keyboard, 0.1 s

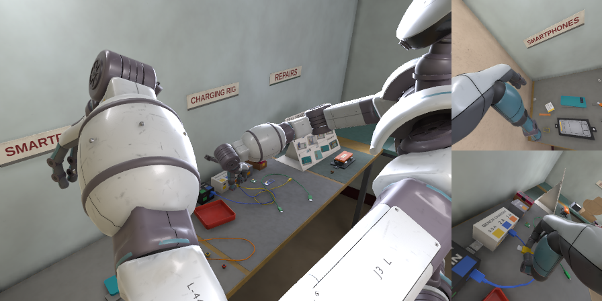R 57 763 1186, 0 100 5, 58 -4 81, 3, tips 24 40 132, 27 71 135, 9 56 79. L -267 337 540, 1 100 0, 95 -1 -30, 119, tips 22 14 152, 30 -130 154, 6 -130 154. Base. Camera 825, 0 44 90, 100 0 0

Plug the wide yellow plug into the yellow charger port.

R> a2 f5 w2 e4 x3
